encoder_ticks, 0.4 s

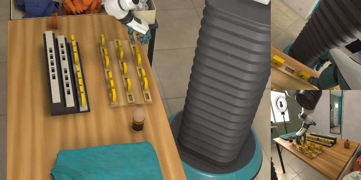R joints -24 59 109 88 -90 -114, 188 -383 105, 2 1 -100, -59 81 -1, 21, tips 14 29 125, 23 65 126, 6 65 125, -10 40 66, -21 39 60. Torso joints 448. Base. Camera 1541 267 1322, -64 -30 -71, -48 87 6
1773,2719,3288,3049,1028,748,21,14,29,125,23,65,126,6,65,125,-10,40,66,-21,39,60,448,0,0,2048

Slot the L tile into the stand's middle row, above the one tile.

1803,2643,3255,2973,960,708,21,15,30,125,23,65,126,6,65,125,-10,40,66,-21,39,60,448,0,0,2048
